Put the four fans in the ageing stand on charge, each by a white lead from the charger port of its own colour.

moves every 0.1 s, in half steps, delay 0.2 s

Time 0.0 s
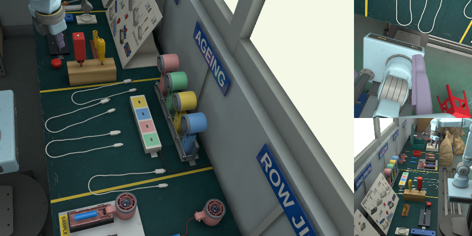C550 R443651427509599513572502430072e358601404

hold
B500497500
B500488500
B500476500
B500465500
B500456500
B500448500
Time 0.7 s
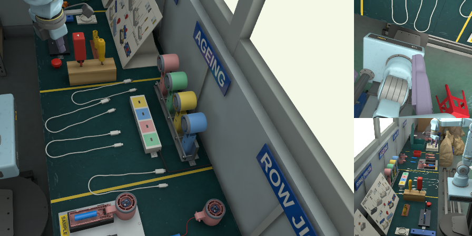C550 R446651418509599513572502430072e361601395

B500441500
B501438500
B501437501
B500439501
B500443500
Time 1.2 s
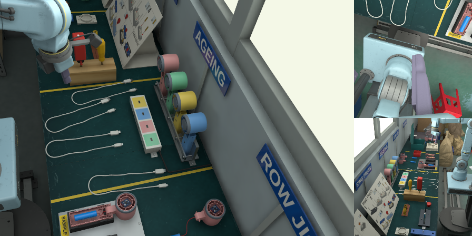C550 R456651388509599513572502430072e372601365

B500449500
B500456500
B500465500
B500476500
B500487500
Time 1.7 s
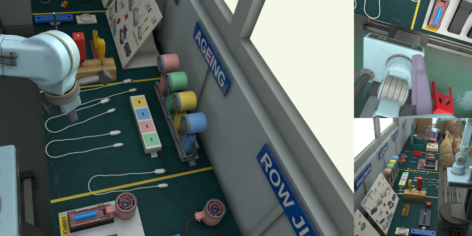C550 R465651362509599513572502430072e380601340

hold
hold
hold
hold
hold
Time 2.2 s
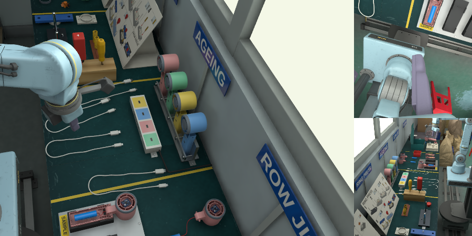C550 R465651360509599513572502430072e381601337

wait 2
R502500504
R505502508502498498500
R509504513502494496500
R513504519502494496500
R518504527502492496500
R520506531504490494500
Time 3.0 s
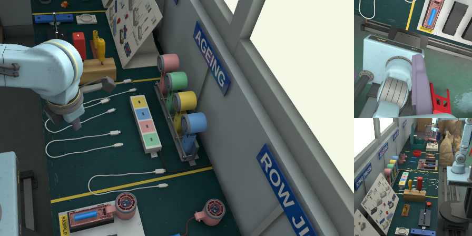C550 R467651362511598514574502432072e383601337

R523508536505490492500
R525508544507488489500
R528508550507486489500
R528508556507486487500
R531510562509486487500
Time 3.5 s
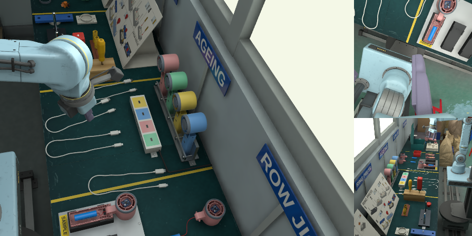C550 R473653372516597520580499440072e388601339

R531510568511486487500
R531512574513484485500
R530510580515484485500
R528510586517484485500
R529508590519486485500
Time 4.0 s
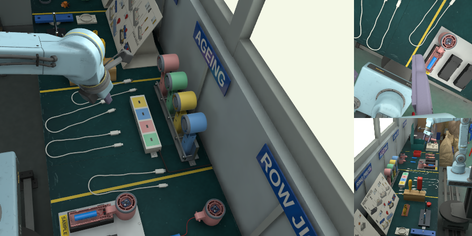C550 R482656390525592531587493452072e396601343

R525506592519488485500
R521506597521488484500
R519506601523488484500e541508515
R517504599525490484500e543508513
R515500597527494484500e541510517
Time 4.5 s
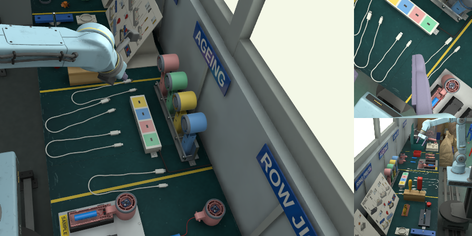C550 R489658416532581550591488461072e407603348

R509500600525496486500e540512521
R509500596525498488500
R507498592527500490500
R504496588527502490500
R504496582527506492500
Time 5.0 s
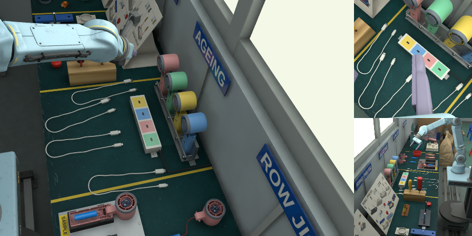C550 R493658443538562568591485462072e418606354

R504498578526508494500
R501498570524510494500
R499500564522512496500
R500502556522516498500
R502506550520516501500e544524521
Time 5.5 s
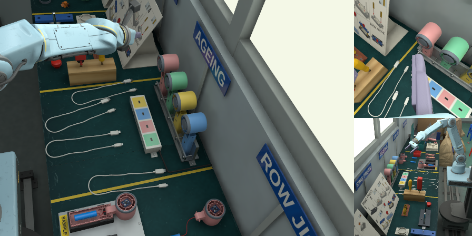C550 R493658464547542577587489453072e428611360

R501508542516518501500e543526519
R500512534512520503500e539526519
R496516530510520503500e536526521
R498518524508520505500e532526522
R497520518506520506500e530526522
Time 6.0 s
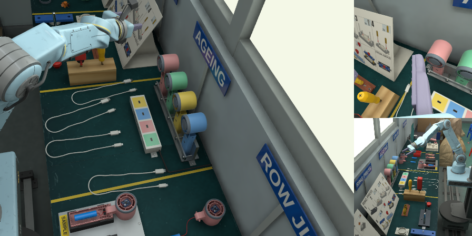C550 R493660476560531574578499438072e439618366

R495522514504518506500e528526520
R495524510501518508500e528526520
R494526506499518508500e526526520
R492528505497518508500e524526520
R490528501497518508500e521524518
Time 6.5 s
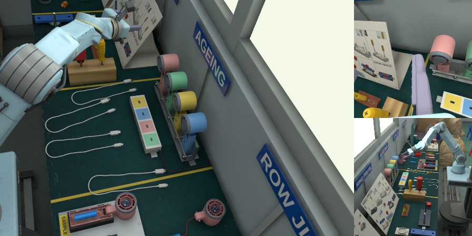C550 R492667480570533563565506425072e446625372

R488528499495516508500e519524517
R488526497493514509500e517522517
R488526497493512509500e517522515
R488524497493512509500e515520515
R488522495490510507500e513520513
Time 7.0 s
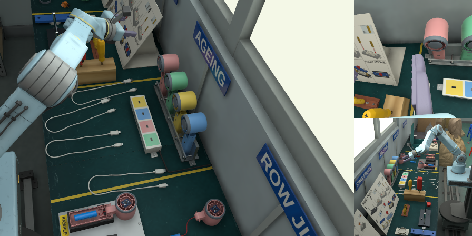C550 R490674480576541550553507415072e452631376

R488518495490508507500e513518511
R490518495492508507500e511516509
R492516495492506505500e509514509
R492514495492504505500e509512507
R492510495494504504500e506510506
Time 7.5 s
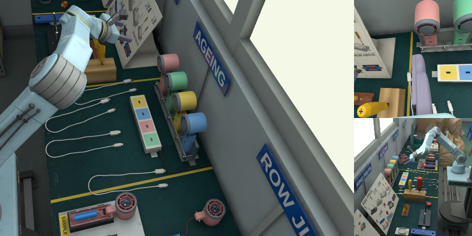C550 R486680479577550540545503411072e455636379

R494510496496504502500e506510506
R494508498496502502500e504508506
R496506498496502502500e502504504
hold
hold
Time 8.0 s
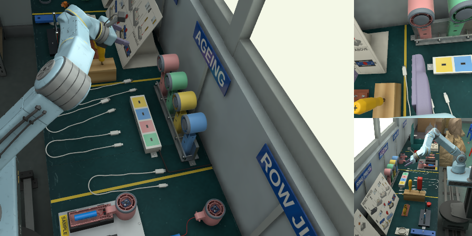C550 R484682478576554536542500409072e456638381

hold
R500502500
R500510500e500512500
R500524500e500526500
R500536500e500538500
R500544500e500542500
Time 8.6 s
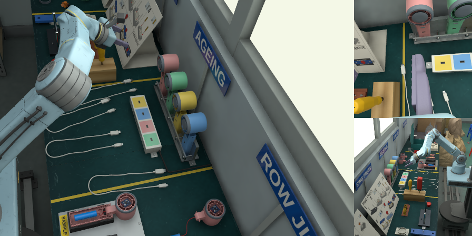C550 R484685478576554535542500409072e457641381

R500554500e502546502
R500550500e502544502
R500544500e500542500
R500538500e498540500
R500542500e500542500
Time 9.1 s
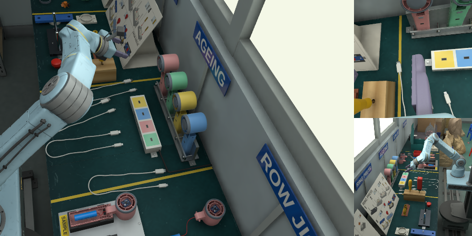C550 R484698478576554535542500409072e457653381

R500544500e500542500
R500542500e500542500
R500540500e500542500
R500540500e500542500
R500540500e500540500
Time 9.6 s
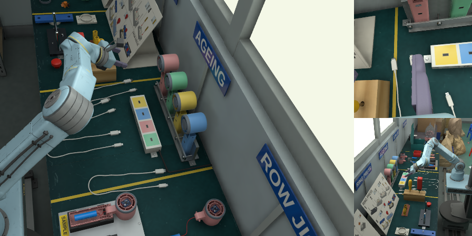C550 R484710478576554535542500409072e457665381

R500538500e500540500
R500536500e500540498
R500528500e498536498
R500516500e498522498
hold
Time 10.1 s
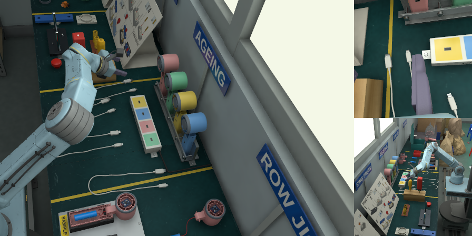C550 R484720478576554535542500409072e457676381

R500500500
hold
hold
hold
R509522507500500500465
R515540515
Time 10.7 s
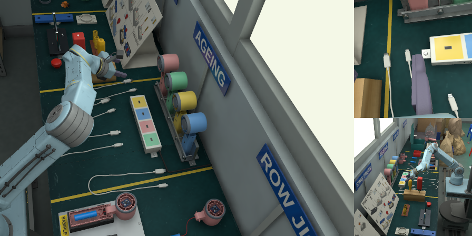C550 R484720478576554535542500409072e457676381

R517544517
R513532513
R509522507e511520507
hold
hold
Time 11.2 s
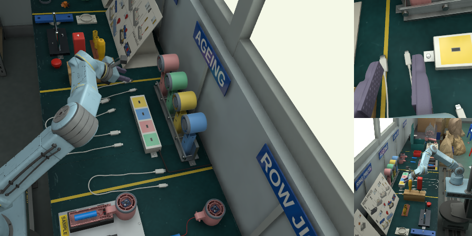C550 R488730481576554535542500409037e459683385

hold
hold
R502482496
R504462494
R505444490
R509436487e492476476
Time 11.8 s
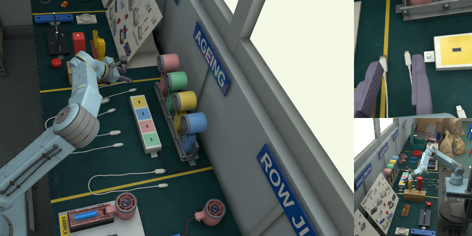C550 R488727481576554535542500409037e459681384

R507432487e494478476
R507438489
R505452492
R504468494
R502484498
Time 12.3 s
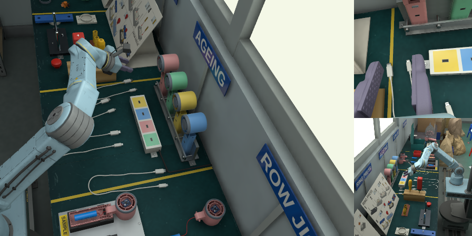C550 R490710478576554535542500409037e456674379

hold
R500500500
hold
hold
R498520502
R498540502e512516505
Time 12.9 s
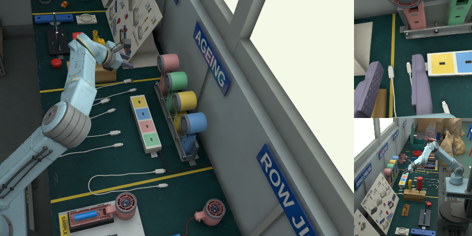C550 R490707477576554535541500409037e455674378

R496558504e517522507
R496570504e517524511
R494576504e515526515
R496578504e515530515
R494572504e515530515
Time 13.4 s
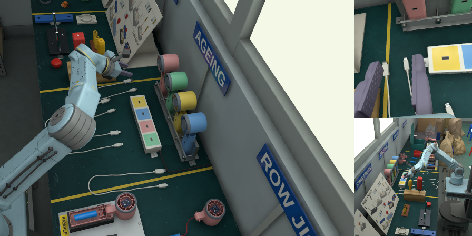C550 R489723478576554535542500409037e459679381

R496566504
R496552502
R498536502
R498516502
R500506500
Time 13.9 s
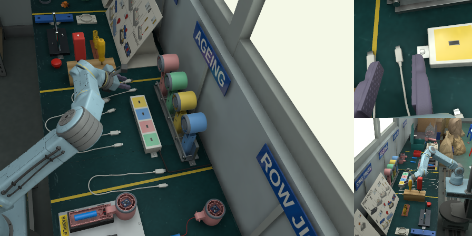C550 R488739479576554535542500409037e462685385

hold
hold
hold
R511514513500494500495
R522532524500486500500
R530542530500484500500e532552504
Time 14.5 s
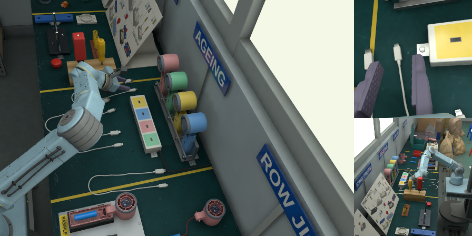C550 R488739479576554535542500409037e463687385

R528540532502484500500
R520536523500488500500
R509526511500494500500
R504520504
R502518502
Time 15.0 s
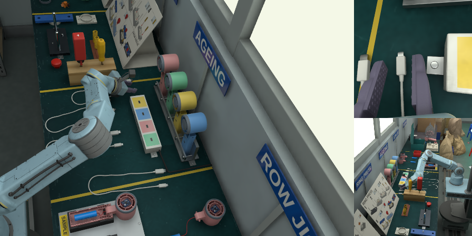C550 R495750486571555544553500415032e469698387

R500510500
R498504500500498500500
hold
R500500500500500500468
hold
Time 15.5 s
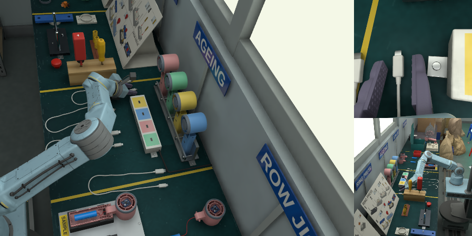C550 R495753487571554545554500416032e469699387

hold
hold
hold
hold
hold
